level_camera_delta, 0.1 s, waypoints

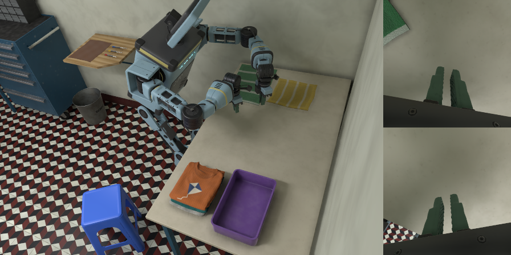R 87 1216 1323, 6 100 1, 31 -1 -95, 12. L 236 1217 1367, -7 100 -3, 31 0 -95, 12. Base. Camera 2118, -10 70 70, 99 13 0

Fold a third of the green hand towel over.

R500501498500500500500 L500501498500500500500 B492509517
